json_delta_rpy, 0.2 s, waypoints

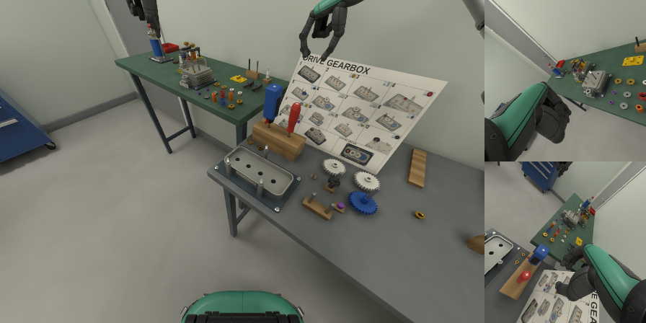R 686 -192 315, 2 -2 -100, 64 77 0, 33, tips 15 23 124, 24 71 125, 6 72 124, -10 40 66, -21 39 59. L 780 254 340, 18 11 -98, -96 -22 -20, 0, tips 21 -44 80, 17 -48 125, 6 -43 74, -10 -40 66, -22 -39 60. Base. Head 0 36. Camera 185 4 446, 66 0 -75, 0 -100 0

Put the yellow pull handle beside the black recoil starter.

{"right": {"position": {"x": -1.0, "y": -3.7, "z": 0.1}, "rotation": {"roll": 0.2, "pitch": -0.1, "yaw": 0.0}, "grip": 0.40, "thumb": {"thumb_x": -0.1, "thumb_y": -3.4, "thumb_z": 0.2}, "index": {"index_x": 0.4, "index_y": 2.0, "index_z": 0.2}, "middle": {"middle_x": 0.0, "middle_y": 1.7, "middle_z": 0.2}, "ring": {"ring_x": -0.3, "ring_y": 0.1, "ring_z": 0.1}, "little": {"little_x": 0.8, "little_y": 0.2, "little_z": 0.0}}, "left": {"position": {"x": -1.0, "y": -3.7, "z": 1.7}, "rotation": {"roll": 0.2, "pitch": -0.1, "yaw": 0.0}, "thumb": {"thumb_x": -0.2, "thumb_y": 0.8, "thumb_z": -0.1}, "index": {"index_x": -0.1, "index_y": 0.1, "index_z": 0.2}, "middle": {"middle_x": 0.1, "middle_y": 0.5, "middle_z": 0.6}, "ring": {"ring_x": -0.2, "ring_y": -0.1, "ring_z": -0.4}, "little": {"little_x": -0.2, "little_y": 0.3, "little_z": -0.4}}, "base": {"forward": -6.3, "left": -15.4, "turn_left": -1.6}, "head": {"pan": 0.1, "tilt": 0.0}}
